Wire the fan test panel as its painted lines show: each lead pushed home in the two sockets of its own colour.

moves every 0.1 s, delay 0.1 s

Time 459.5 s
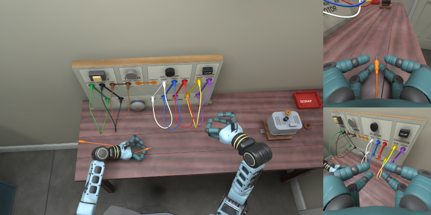C563 R550714350451542576584500554025t519479609i519521610m481517631r481483631e571761277 L481792346587543525528500404025t519520609i519479609m481487633r481511634e421772257

Lr500489495
Lr500491495
hold
hold
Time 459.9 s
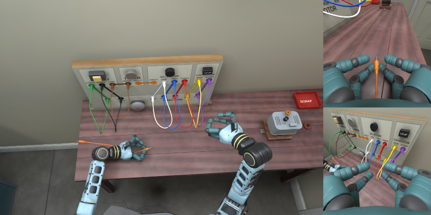C563 R550714350451542576584500554025t519479609i519521610m481517631r481483631e571761277 L481792346587543525528500404025t519520609i519479609m481487633r481511633e421772257

Le493500501
Le478498504
L500500499e465495508
Le457491511
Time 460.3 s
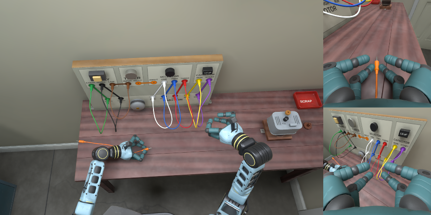C563 R550714350451542576584500554025t519479609i519521610m481517631r481483631e571761277 L481792346587543525528500404025t519520609i519479609m481488633r481511632e419772257

L500499498e457488513
L505488493500499499500e466489507
L512474486500498500500
L520459480500496500500
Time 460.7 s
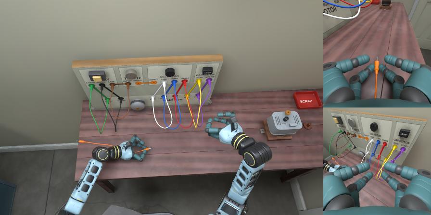C563 R550714350451542576584500554025t519479609i519521610m481517631r481483631e571761277 L482790345587543526529500404025t519520609i519479609m481488633r481511632e406769260

L526449476500493500500
L528443476500489500500
L529440478500485500500
L528439484500481500500
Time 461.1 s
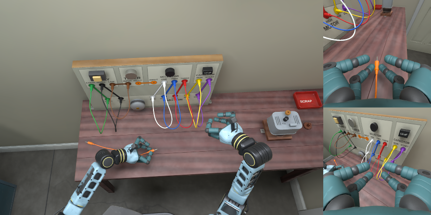C563 R550714350451542576584500554025t519479609i519521610m481517631r481483631e571761277 L490775338584544533537500407025t519520609i519479609m481488633r481511632e404769258

L525439489500478499500
L521442496500476499500
L516447503500475499500
L511453510500474499500
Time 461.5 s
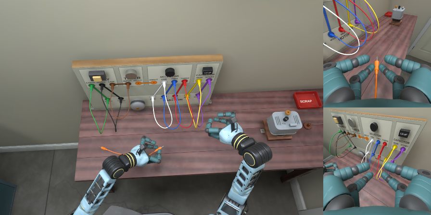C563 R550714350451542576584500554025t519479609i519521610m481517631r481483631e571761277 L499754336572544553560500420025t519520609i519479609m481488633r481511632e418772257

L507458515500474499500
L504463519501474500500
L501467523501474500500e534489526
L499472528501474500500e521485537
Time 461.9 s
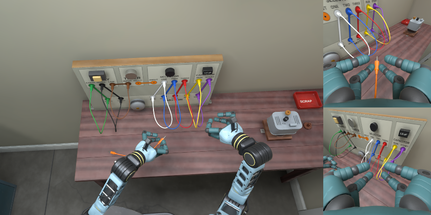C563 R550714350451542576584500554025t519479609i519521610m481517631r481483631e571761277 L501743341557544569577500437025t519520609i519479609m481488633r481511632e430771260

L496475533501474500500e511481546
L494478538500474500500e509477547
L492481542500475500500e510474545
L492484545500476500500e510472542
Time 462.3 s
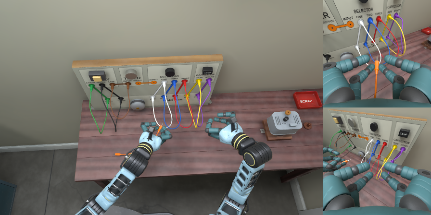C563 R550714350451542576584500554025t519479609i519521610m481517631r481483631e572761277 L500736353535545582592500461025t519520609i519479609m481488633r481511632e436766273

L491487547501477500500e512472536
L490490547501479500500e512472531
L490493546500481500500e508471530
L490496543500484500500e506472528
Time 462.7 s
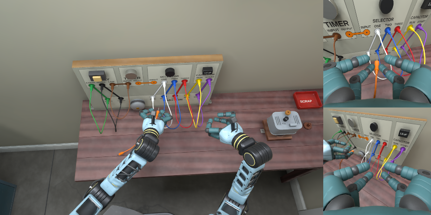C563 R550714350451542576584500554025t519479609i519521610m481517631r481483631e571761277 L497732368513545589599500485025t519520609i519479609m481488633r481511632e440757285

L491497540500486500500e503472526
L492498537500488500500e502473524
L493499534500490500500e503475520
L494500530500492500500e504478515
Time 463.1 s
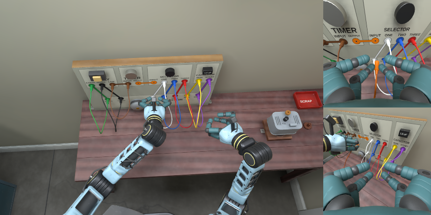C563 R550715350451542576584500554025t519479609i519521610m481517631r481483631e571761277 L494731381499545589600500501025t519520609i519479609m481488633r481511632e442748294

L494500527499494500500e503479513
L495501523499495500500e502480512
L496501519e500482511
L497500515500498499500e501485509
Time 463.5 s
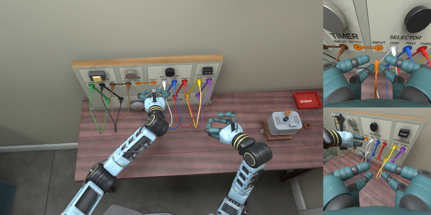C563 R550714350451542576584500554025t519479609i519521610m481517631r481483631e571761277 L493731390492545589600500509025t519520609i519479609m481488633r481511632e443741299

L497499512500498500500
L498499508
L499499504
hold
